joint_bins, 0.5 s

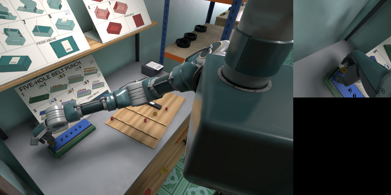R joints 46 15 -57 66 19 -59 48, 672 -33 68, 1 1 -100, 100 0 1, 26, tips 15 18 125, 15 75 125, 7 43 74, -10 40 66, -22 39 60. Torso joints 814. Base. Camera 141 264 736, 20 -73 -66, -96 -29 3

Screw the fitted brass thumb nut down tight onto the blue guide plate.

128 128 128 129 128 128 128 34 128 136 128 128 121 128 128 128 128 128 128 128 128 128 128 128 128 128 128
